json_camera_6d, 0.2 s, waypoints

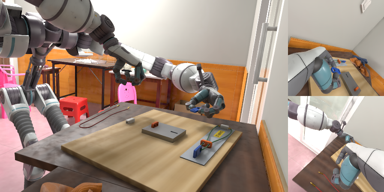R -64 -42 960, -6 96 28, 97 12 -23, 8, tips 24 38 133, 27 78 135, 8 55 93. L 178 57 795, -73 45 -51, -64 -22 73, 7, tips 24 -38 133, 27 -74 135, 9 -56 78. Base. Camera 1078, 6 -97 -24
{"right": {"position": [-0.064, -0.042, 0.960], "rotation": [0.251, -0.254, 0.934, 0.966, 0.122, -0.227], "gripper": 0.008, "thumb": [0.024, 0.038, 0.133], "index": [0.027, 0.078, 0.135], "middle": [0.008, 0.055, 0.093]}, "left": {"position": [0.178, 0.057, 0.795], "rotation": [-0.221, -0.863, -0.454, -0.642, -0.222, 0.734], "gripper": 0.007, "thumb": [0.024, -0.038, 0.133], "index": [0.027, -0.074, 0.135], "middle": [0.009, -0.056, 0.078]}, "base": [0.000, 0.000, 0.000]}

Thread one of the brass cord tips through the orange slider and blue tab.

{"right": {"position": [-0.064, -0.041, 0.956], "rotation": [0.250, -0.222, 0.942, 0.966, 0.121, -0.228], "gripper": 0.008, "thumb": [0.024, 0.038, 0.133], "index": [0.026, 0.078, 0.135], "middle": [0.008, 0.055, 0.092]}, "left": {"position": [0.178, 0.056, 0.795], "rotation": [-0.221, -0.863, -0.454, -0.642, -0.222, 0.734], "gripper": 0.000, "thumb": [0.025, -0.043, 0.130], "index": [0.028, -0.069, 0.133], "middle": [0.009, -0.056, 0.079]}, "base": [0.000, 0.000, 0.000]}
